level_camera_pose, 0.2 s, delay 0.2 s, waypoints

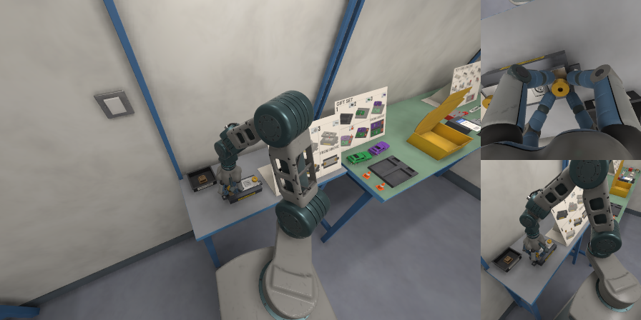R -47 696 461, 0 100 0, -82 -1 58, 34, tips 0 -26 157, 26 0 157, 0 27 157, -26 0 158. Base. Camera 761, 0 74 67, 100 0 0
R488674365500600500418499558034t500500500i500500500m500500500r500500500 B500500500

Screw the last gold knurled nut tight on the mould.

R488674365500600500406500465034m500499500 B501500501
